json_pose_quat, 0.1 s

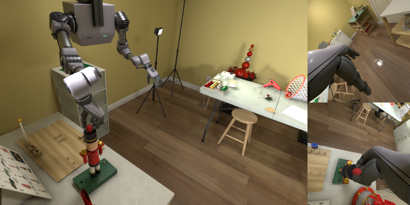R 636 -364 358, -9 -33 -94, 27 90 -34, 20, tips 15 27 124, 22 62 125, 5 63 125, -12 42 57, -27 39 52. L 306 344 240, 10 12 -99, -99 6 -9, 96, tips 15 12 123, 26 -105 124, 5 -106 125, -16 -106 122, -40 -102 103. Base. Camera 1290 -635 898, -60 61 -51, 68 73 7
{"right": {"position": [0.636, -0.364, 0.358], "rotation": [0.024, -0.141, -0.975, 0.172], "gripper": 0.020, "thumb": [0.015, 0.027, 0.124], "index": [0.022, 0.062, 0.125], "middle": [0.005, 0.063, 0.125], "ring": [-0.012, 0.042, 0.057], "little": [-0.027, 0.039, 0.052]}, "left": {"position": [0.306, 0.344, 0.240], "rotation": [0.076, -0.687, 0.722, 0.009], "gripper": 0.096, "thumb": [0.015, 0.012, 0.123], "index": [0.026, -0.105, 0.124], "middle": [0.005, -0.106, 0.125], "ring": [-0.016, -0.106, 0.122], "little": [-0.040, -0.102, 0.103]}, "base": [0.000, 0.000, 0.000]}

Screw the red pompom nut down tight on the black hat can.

{"right": {"position": [0.636, -0.364, 0.356], "rotation": [0.064, -0.368, -0.913, 0.162], "gripper": 0.006, "thumb": [0.016, 0.043, 0.120], "index": [0.022, 0.057, 0.123], "middle": [0.005, 0.054, 0.122], "ring": [-0.012, 0.042, 0.056], "little": [-0.027, 0.039, 0.051]}}
